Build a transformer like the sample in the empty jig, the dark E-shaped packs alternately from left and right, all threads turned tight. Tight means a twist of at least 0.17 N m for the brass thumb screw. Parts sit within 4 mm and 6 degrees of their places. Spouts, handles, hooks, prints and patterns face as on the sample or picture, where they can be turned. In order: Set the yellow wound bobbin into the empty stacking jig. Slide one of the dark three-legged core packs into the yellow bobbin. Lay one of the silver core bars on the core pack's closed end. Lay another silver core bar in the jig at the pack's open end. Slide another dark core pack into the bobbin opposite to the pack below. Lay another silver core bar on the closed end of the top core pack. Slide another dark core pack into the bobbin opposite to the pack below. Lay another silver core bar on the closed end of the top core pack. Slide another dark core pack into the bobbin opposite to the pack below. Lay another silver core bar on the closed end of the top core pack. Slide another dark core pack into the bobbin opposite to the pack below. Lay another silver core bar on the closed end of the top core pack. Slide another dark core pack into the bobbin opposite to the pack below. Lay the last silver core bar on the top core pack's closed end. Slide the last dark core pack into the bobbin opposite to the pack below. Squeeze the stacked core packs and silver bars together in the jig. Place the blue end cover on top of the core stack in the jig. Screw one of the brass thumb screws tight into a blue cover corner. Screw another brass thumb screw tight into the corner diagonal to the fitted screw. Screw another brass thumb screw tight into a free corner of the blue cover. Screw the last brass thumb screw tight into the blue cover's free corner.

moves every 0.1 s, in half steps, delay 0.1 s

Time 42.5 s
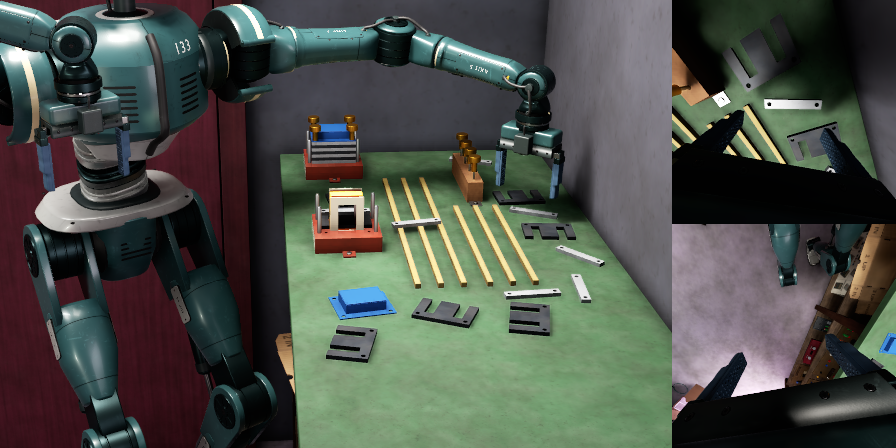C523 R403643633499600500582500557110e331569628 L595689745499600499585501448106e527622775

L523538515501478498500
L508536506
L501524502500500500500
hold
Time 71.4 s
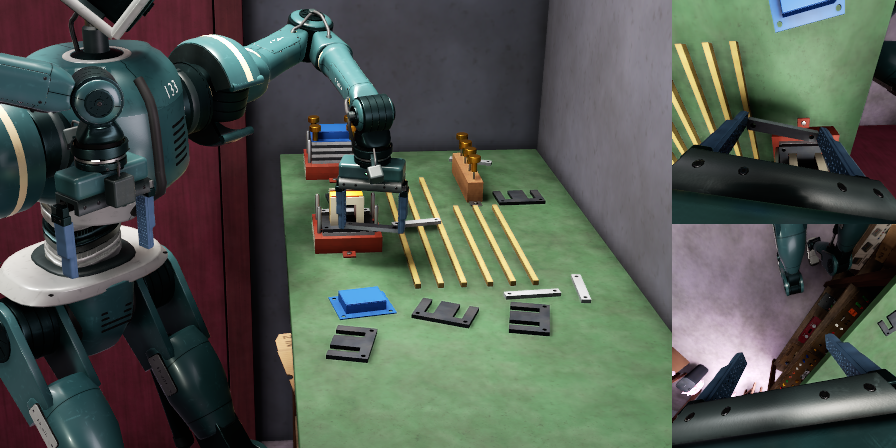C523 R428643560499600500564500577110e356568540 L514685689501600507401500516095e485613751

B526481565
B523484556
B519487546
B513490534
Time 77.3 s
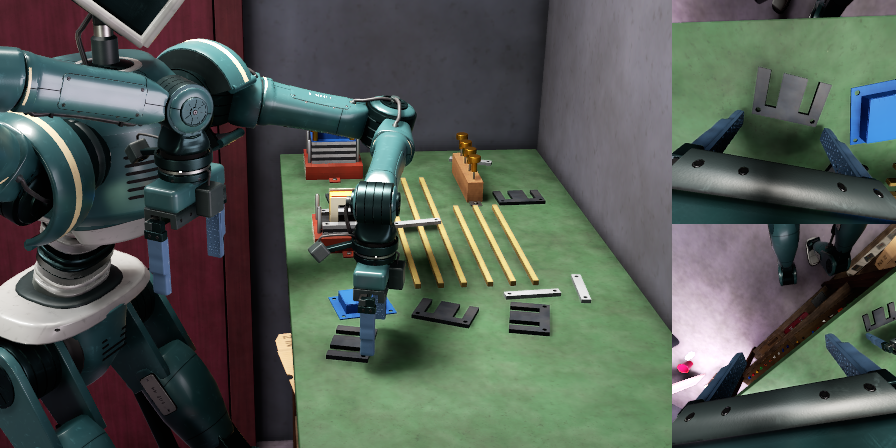C523 R453643552499600500544500590110e391568513 L514697611501600500518500598106e521636685

L498520501
L498524501
L500520500
L500512500
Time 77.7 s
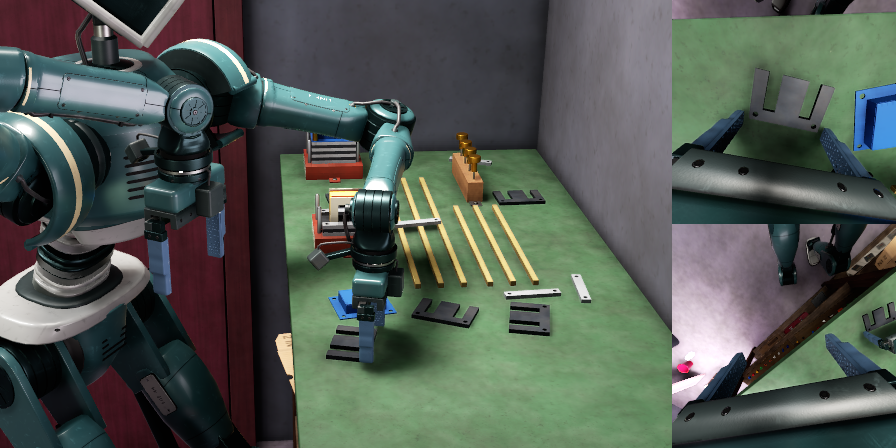C523 R453643552499600500544500590110e391568513 L513701611501600500518500598106e520638685

L500506500500502500476
hold
L500500500500500500500
hold
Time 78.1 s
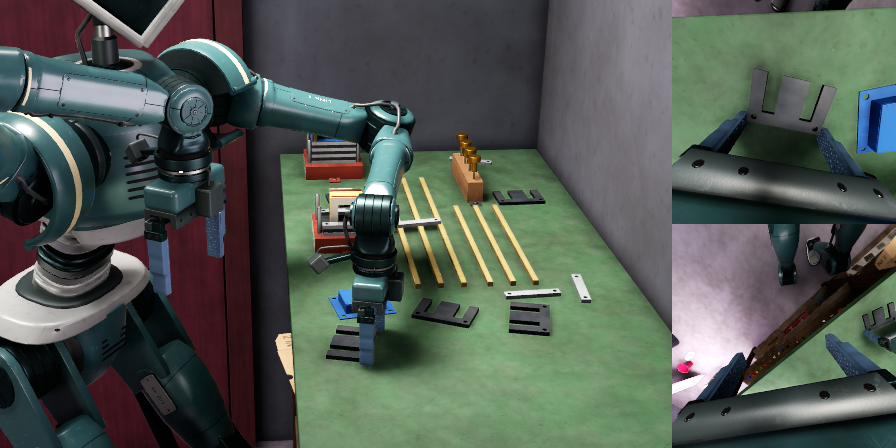C523 R453643552499600500544500590110e391568513 L514702611501600500519500598096e520639685

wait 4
L500496500
L500480500
L501458502
L500432518500492500500
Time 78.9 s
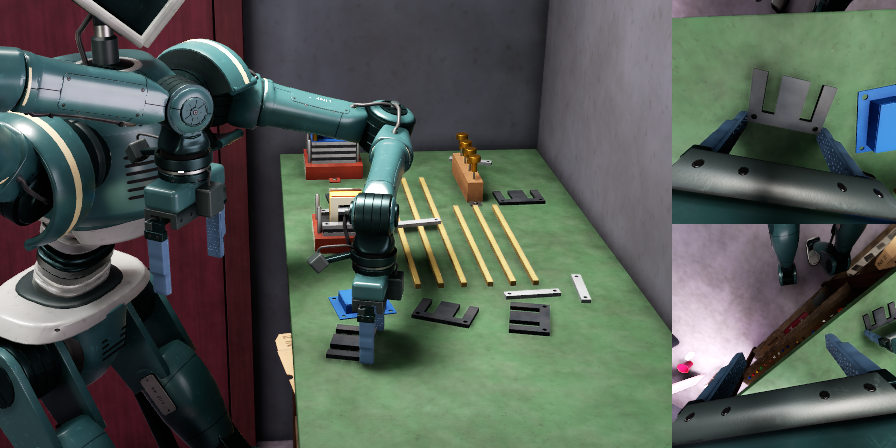C523 R453643552499600500544500590110e391568513 L513701611501600500519500598096e520638686

L497412538500484502500
L495404563500474502500
L492408581502468500500e486450579
L491426595502462500500e474456595
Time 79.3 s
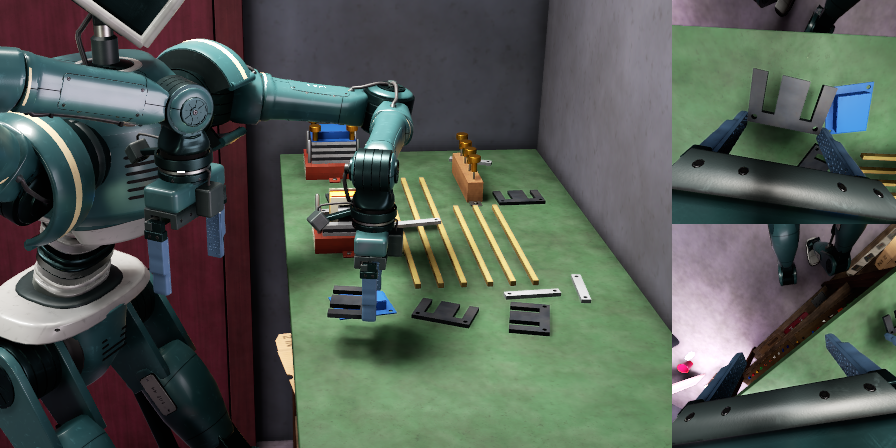C523 R453643552499600500544500590110e391568513 L513684619501600500508500600096e520631694

L491446603500458500500
L490472607501456502500
L489490609501456502500
L490500607501456502500
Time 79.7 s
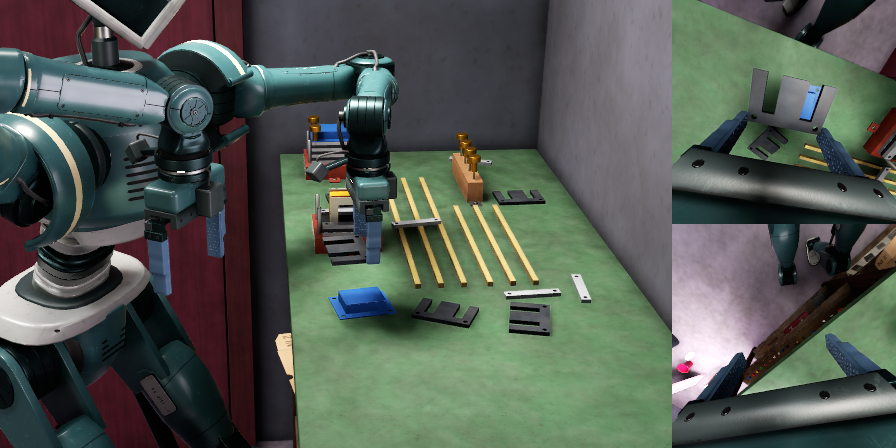C523 R453643552499600500544500590110e391569513 L511672643500600500475500597096e508623720

L490500607500456500500
L490500607500458500500
L490498607502458500500
L490498605502456500500
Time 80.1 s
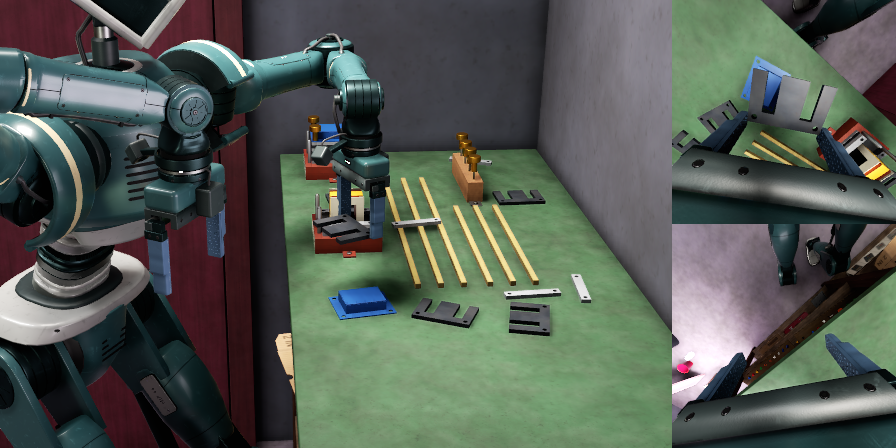C523 R453643552499600500544500590110e391569513 L509672663501600500449501586096e493621736

L490498605500456500500
L490500607500456500500
L490500607500456502500
L492498605500458502500e385490523
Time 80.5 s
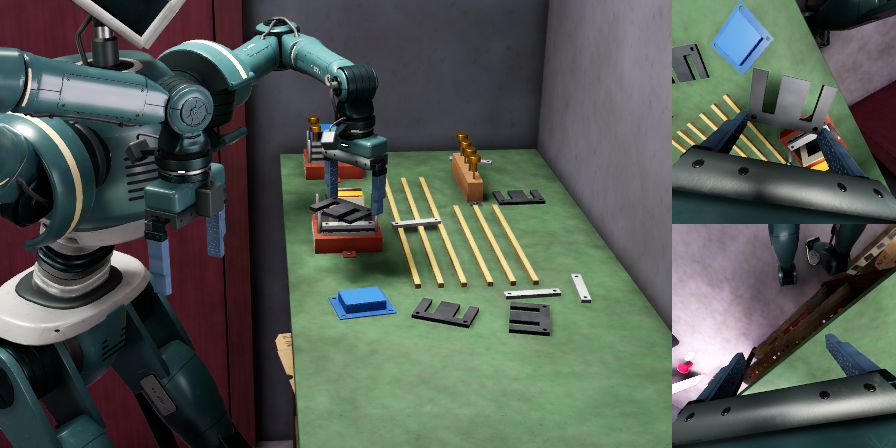C523 R453643552499600500544500590110e391569513 L507672685501600500424500565096e467616749

L492498607502458500500
L490498607502458500500
L490500607502456500500
L492498605500456500500
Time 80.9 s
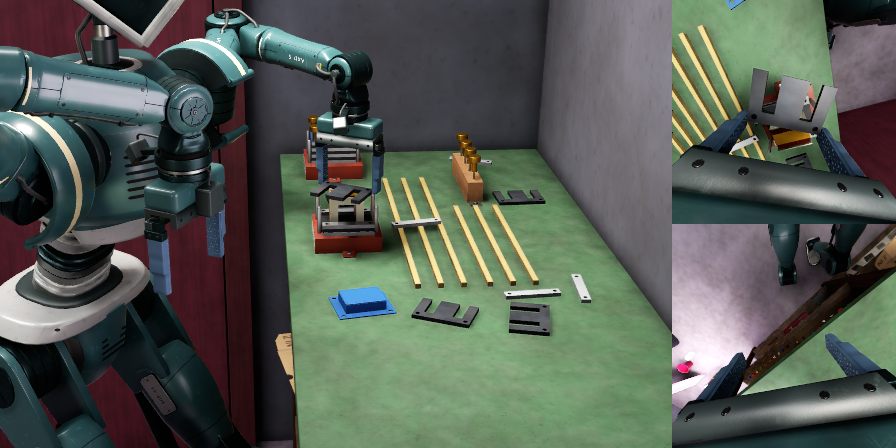C523 R453643552499600500544500590110e391568513 L504672708500600500408500539096e444613752

L492498605500458500500e438500493
L491498601500460500500
L492502591500464500500
L493516570502472500500
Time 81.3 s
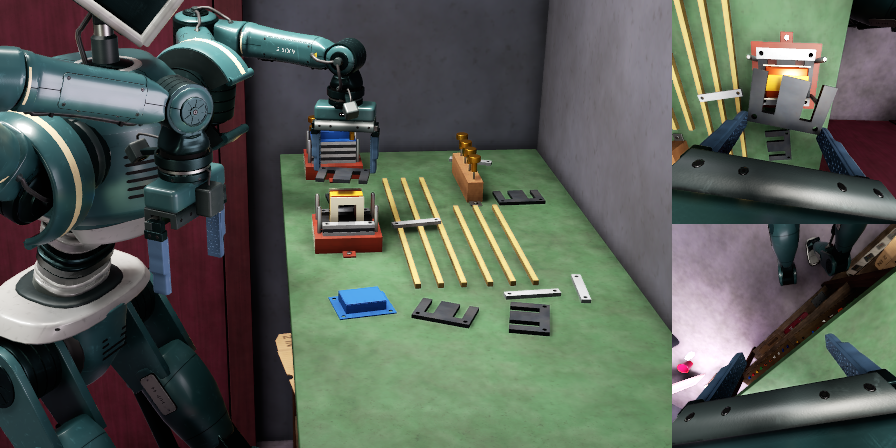C523 R453643552499600500544500590110e391568513 L503672730500600500400500509096e431612751

L496534549502480500500
L498554526500488500500e496512501
L500568508e503516503
L500562490e512512503
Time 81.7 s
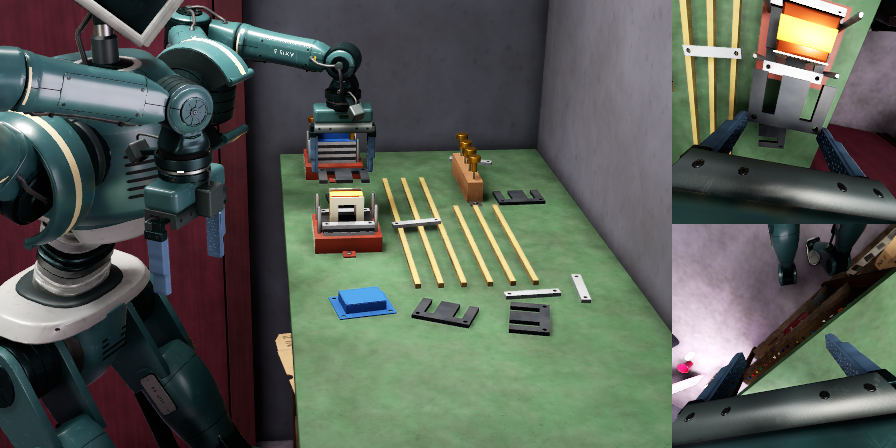C523 R453643552499600500544500590110e392568513 L501679741499600500400499493096e428613750

L500546482
L501522478
L501506480
L501498486
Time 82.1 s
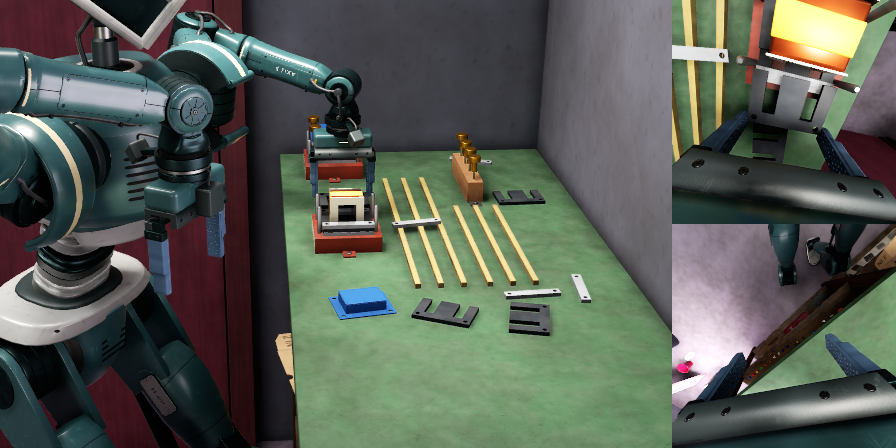C523 R453643552499600500544500590110e391569513 L502690738500600500400500492096e431614751

hold
hold
hold
L499500498
L499504496
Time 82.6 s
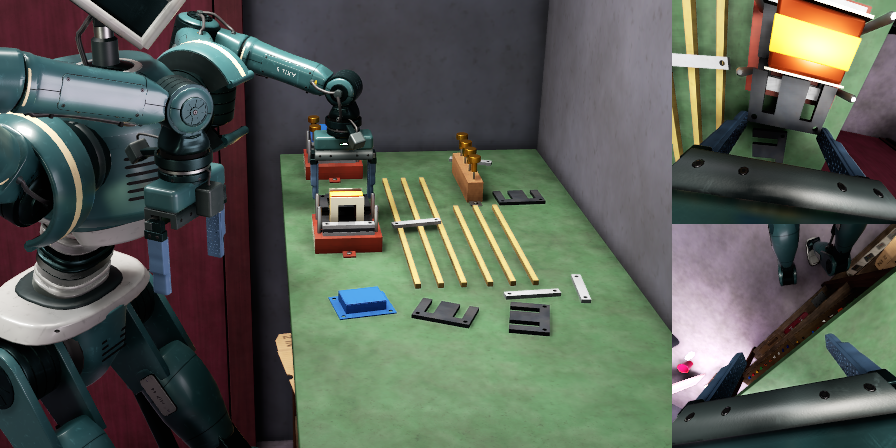C523 R453643552499600500544500590110e391569513 L502690736500600500400500492096e431614751

L500506492500502498500
L500502490
L500498490
L501498488
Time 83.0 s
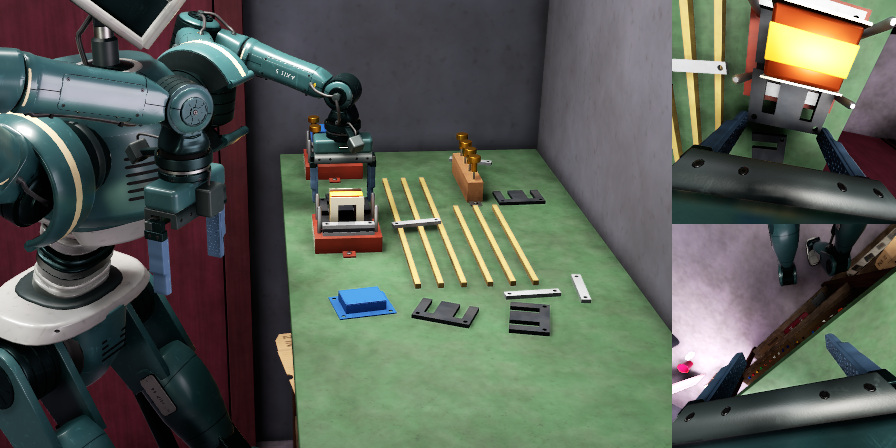C523 R453643552499600500544500590110e391569513 L502691735501600501400501493096e432614751

L501498488
L501498488
L501498488
L501500488
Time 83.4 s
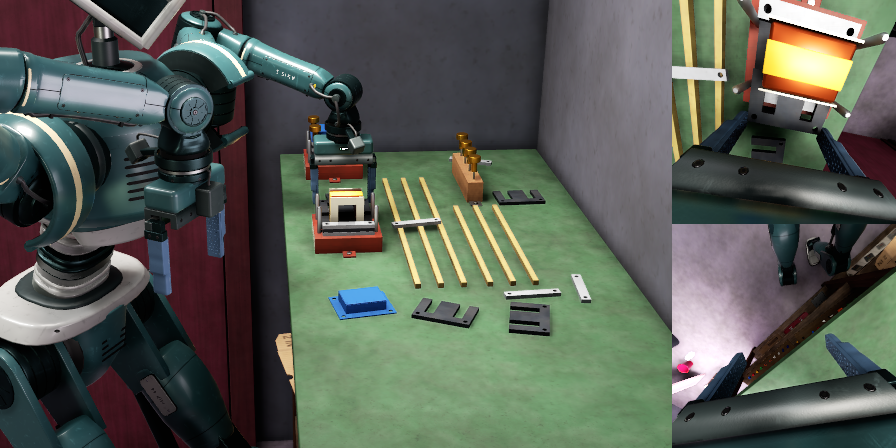C523 R453643552499600500544500590110e391569513 L502691732500600501400501493096e432614751

L501500488
L500498490
L500498490
L501498488
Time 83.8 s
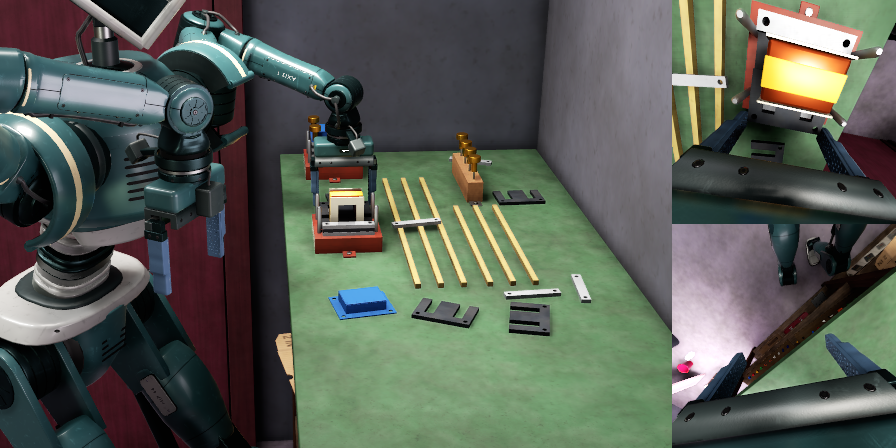C523 R453643552499600500544501590110e391569513 L502691730501600501400501493096e433614751

L499498487e502508500
L501498488
L500498490
L501500488
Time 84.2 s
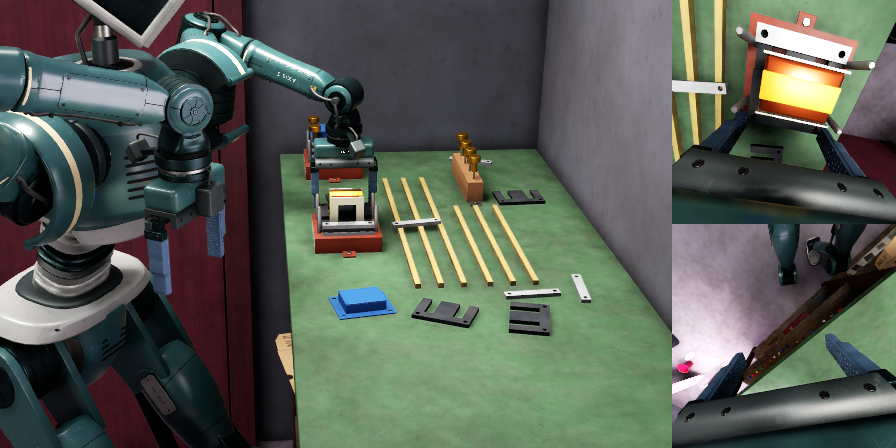C523 R453643552499600500544501590110e391568513 L502691727501600501400501493096e434615751

L500500490
L500502492
hold
hold
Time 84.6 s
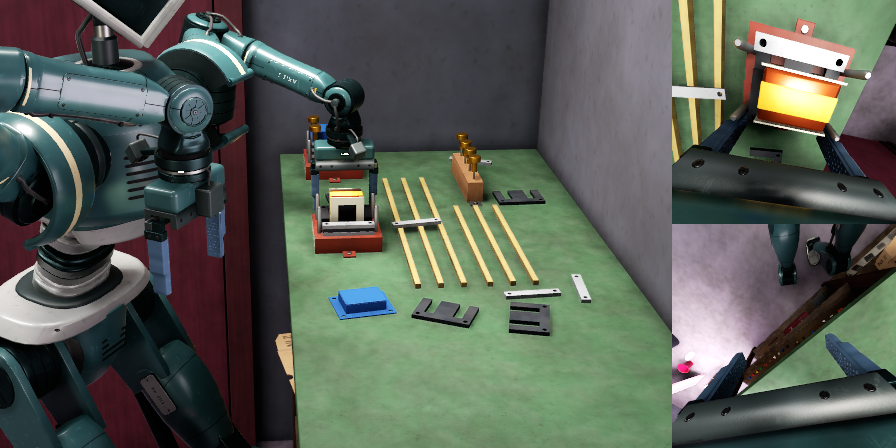C523 R453643552499600500544500590110e391568513 L502691726500600500400500493096e435615751

hold
L500502500500500500511
hold
L500500500
hold
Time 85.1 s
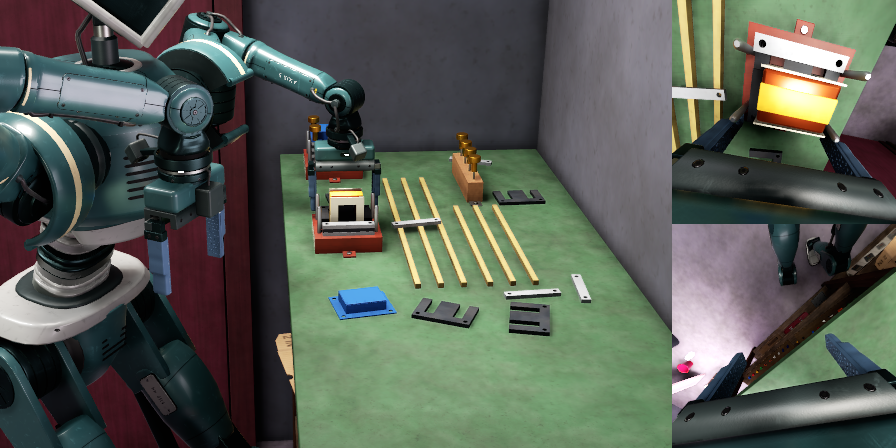C523 R453643552499600500544500590110e391568513 L503691726500600501400500493107e435615752

L500490502
L499474506
L508454510500498500500
L523434516500496500500e502502500
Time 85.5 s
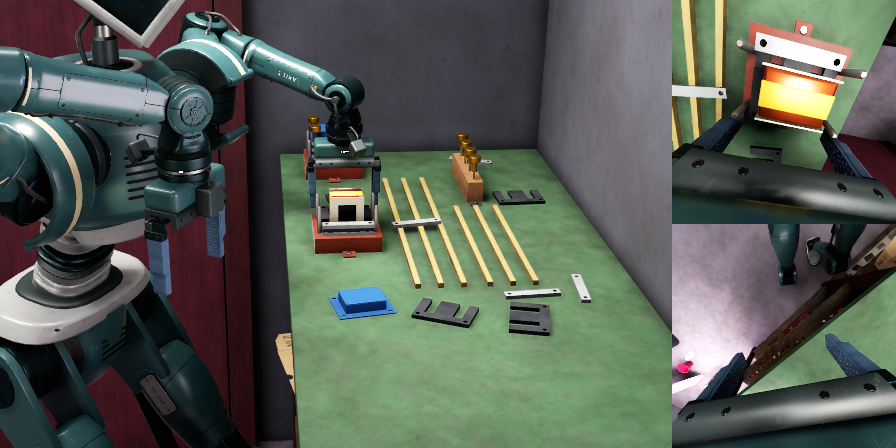C523 R453643552499600500544500590110e391568513 L502689726500600501400500493107e434614751

L546430515500494500500
L565442512500492500500
L579466505500488500500
L589486499500486500500
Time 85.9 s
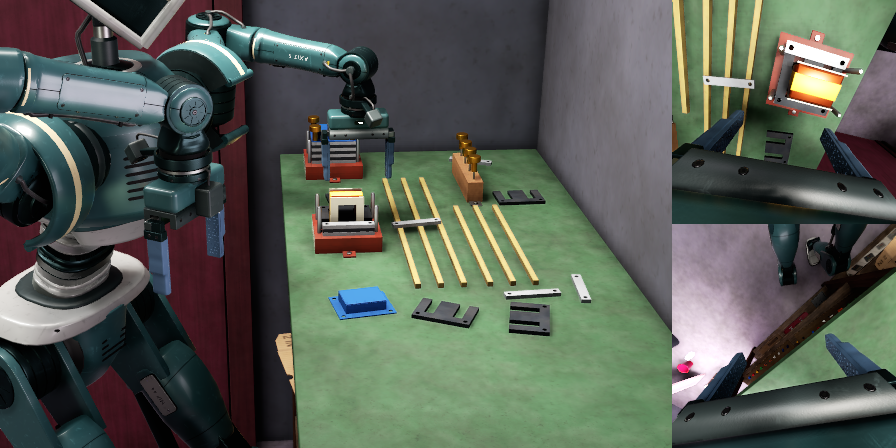C523 R452643552499600500544500590110e391569513 L511676729500600500401500489107e440615752

L590504496500488500500
L586520495500488500500
L573538496500490498500
L554554497500492498500
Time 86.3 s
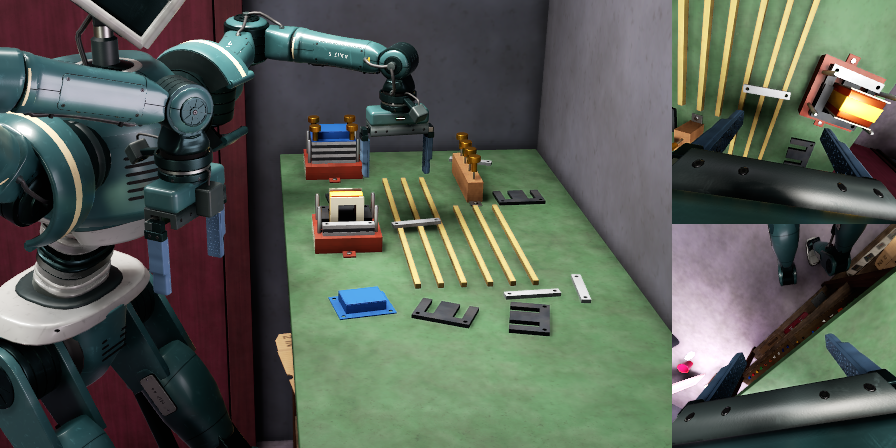C523 R453643552499600500544500590110e391569513 L531676729500600500402500479107e462616751

L533564500
L515566500
L502558500
L500544500
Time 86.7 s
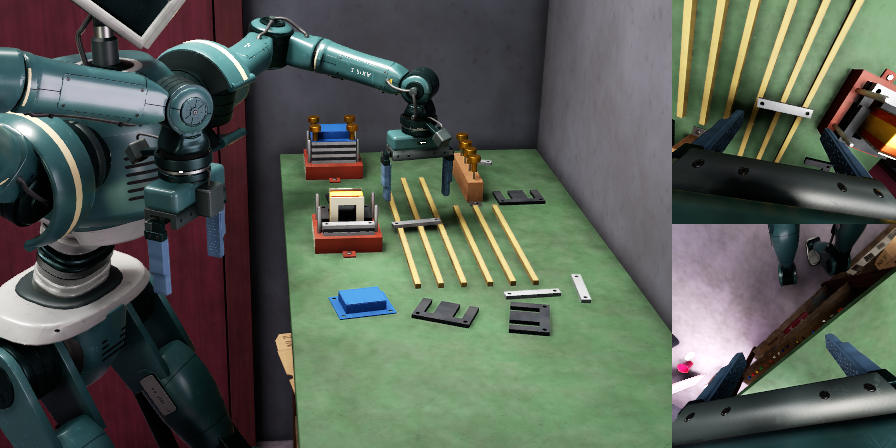C523 R453643552499600500544500590110e391569513 L537688728500600500403500476107e467617749

L500528502
L500514500
L500502500500500500500
hold
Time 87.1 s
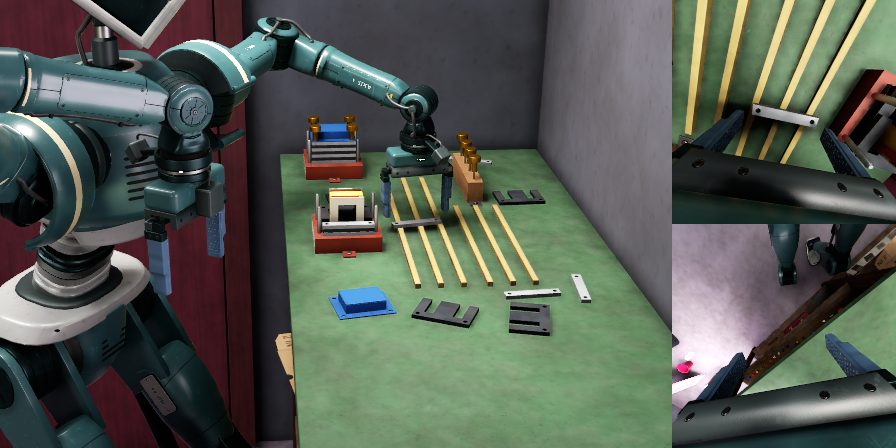C523 R453643552499600500544500590110e391569513 L537695728501600500403501476107e469617749

hold
L498510500
L498520500
L498524500502500500500
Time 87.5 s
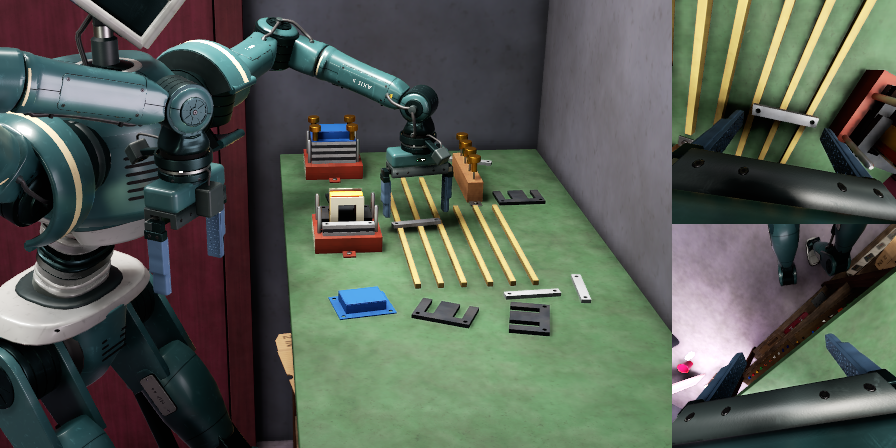C523 R453643552499600500544500590110e391569513 L537695728500600500403501476107e469617749

L500520500
L500512500
hold
hold
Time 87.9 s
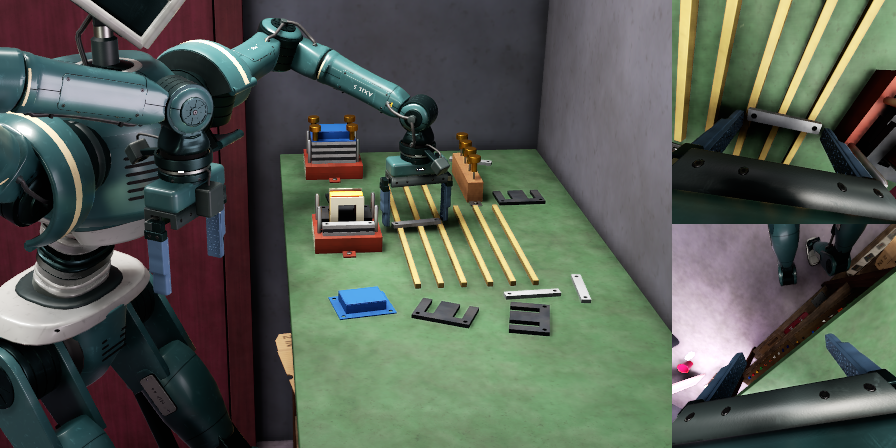C523 R453643552499600500544500590110e391569513 L537699728500600501403500476107e470617748

L500500500500500500476
hold
hold
hold
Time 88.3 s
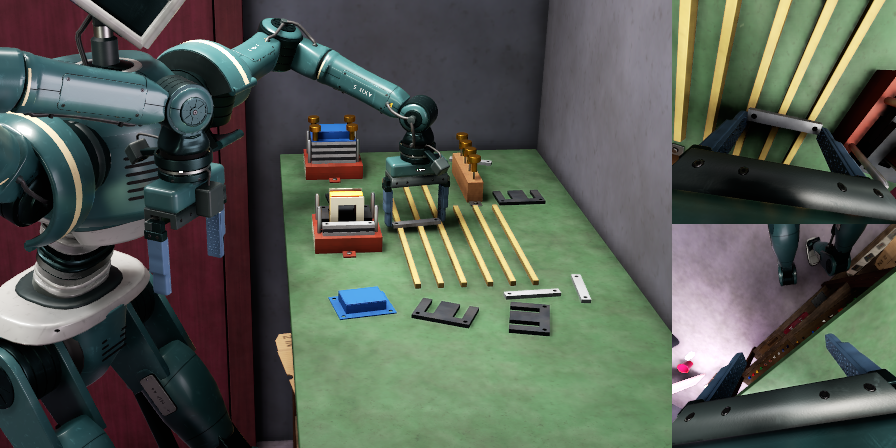C523 R453643552499600500544500590110e391569513 L537699728500600501403501476096e470617748

L500496500e495506503
L500484500
L500466500
L500444500
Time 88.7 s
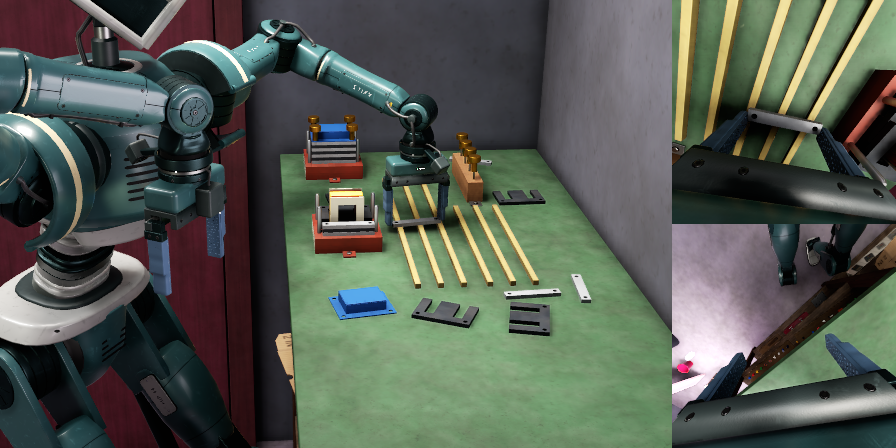C523 R453643552499600500544501590110e391569513 L537697728500600501403500476095e469618749

L498428500
L485422502500502500500
L466424504500504500500e456498512
L445436505500508500500
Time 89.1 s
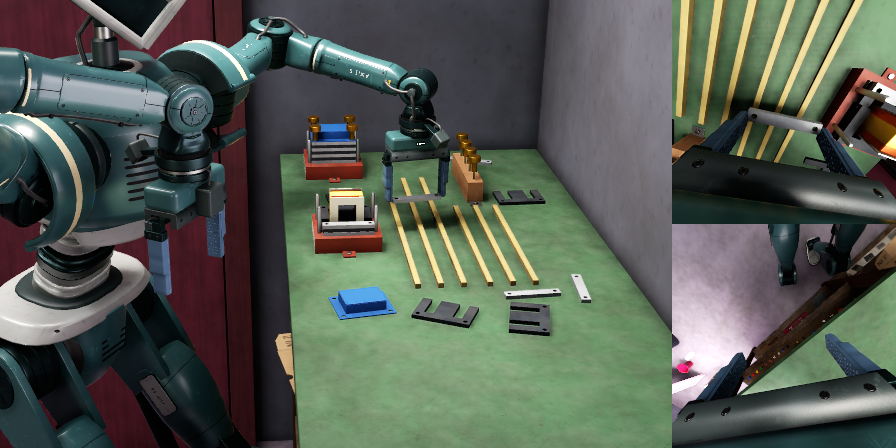C523 R453643552499600500544500590110e391569513 L536684728500600501403501477095e465616750

L429456505500510500500
L416490508500512502500
L409520508500512502500e415492503
L412544507498512501500e416498500
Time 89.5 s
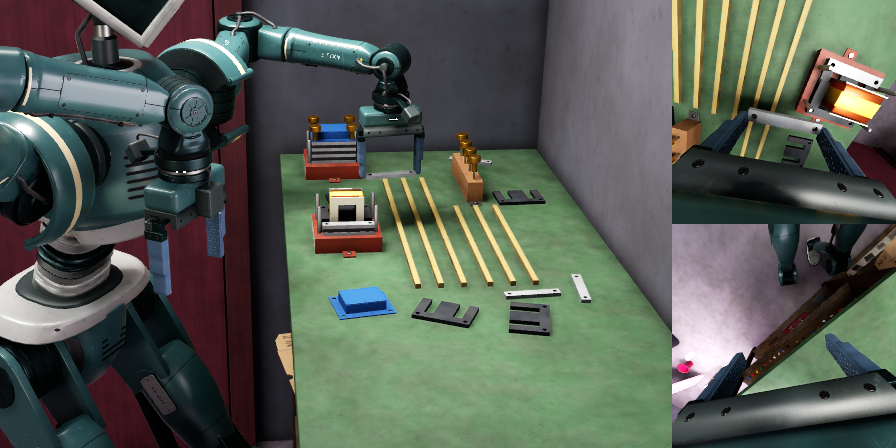C523 R452643552499600500544501590110e391568513 L522675730501600501401501483095e450615752

L420554505498510500500e427498494
L438550501500508500500e446496495
L455538499500506502500
L478520497
